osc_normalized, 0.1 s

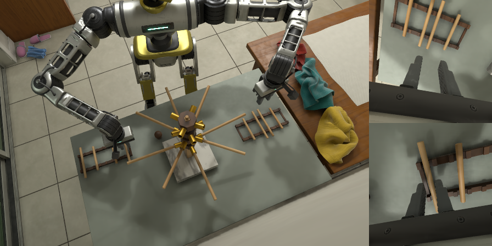R 434 -210 35, 0 0 -100, 22 -98 0, 19. L 371 369 172, 0 0 -100, 36 -93 0, 30. Base. Camera 810 37 1005, -42 2 -91, 12 99 -4

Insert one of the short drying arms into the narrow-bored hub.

[-0.001, -0.001, -0.031, 0.000, 0.000, 0.000, 0.66, 0.000, 0.000, 0.000, 0.000, 0.000, 0.000, 0.46, 0.000, 0.000, 0.000]
